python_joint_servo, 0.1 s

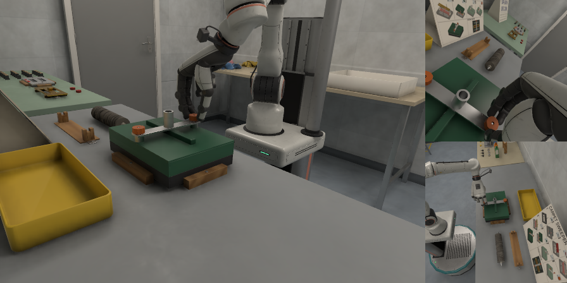R joints -28 8 102 -67 107 89, 519 96 936, 2 0 -100, 3 -100 0, 19, tips 21 45 176, 34 88 178, 9 84 178, -14 61 80, -31 59 72. Torso joints 362. Camera 1016 686 1145, -65 -67 -35, -73 68 4
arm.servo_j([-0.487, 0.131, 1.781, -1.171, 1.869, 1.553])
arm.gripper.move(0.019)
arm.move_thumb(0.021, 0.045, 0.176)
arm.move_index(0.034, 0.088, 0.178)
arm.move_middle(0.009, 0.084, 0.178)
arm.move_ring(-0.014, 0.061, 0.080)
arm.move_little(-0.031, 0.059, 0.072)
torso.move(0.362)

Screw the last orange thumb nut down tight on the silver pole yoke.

arm.servo_j([-0.424, 0.305, 1.558, -1.198, 2.237, 1.672])
arm.gripper.move(0.004)
arm.move_thumb(0.023, 0.057, 0.173)
arm.move_index(0.033, 0.081, 0.176)
arm.move_middle(0.008, 0.079, 0.176)
arm.move_ring(-0.014, 0.062, 0.079)
